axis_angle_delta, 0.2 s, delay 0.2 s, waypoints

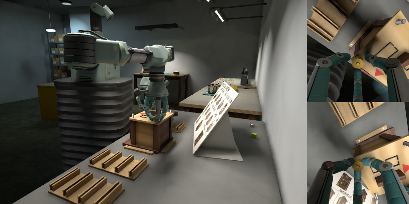R 425 -318 154, 0 1 -100, -31 95 0, 20, tips 0 -17 146, 15 10 146, -17 9 146. L 356 -145 155, 0 0 -100, 83 -56 0, 39, tips 0 26 146, 24 -14 147, -24 -14 146. Base. Camera 556 -1059 387, -19 96 -22, 98 19 1

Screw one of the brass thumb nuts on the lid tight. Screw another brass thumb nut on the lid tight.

right position: 0.0 0.1 0.0; rotation: 0.02 0.06 -1.00 0.6; gripper: 2.0; thumb: 0.0 2.6 -1.5; index: -3.6 -0.6 -2.5; middle: 3.3 -2.7 -3.2
left position: 0.0 -0.1 0.0; rotation: -0.21 0.73 -0.64 0.8; gripper: 2.6; thumb: 0.0 -0.7 0.0; index: -0.5 0.3 0.0; middle: 0.5 0.3 0.0
base: 0.0 0.0 0.0
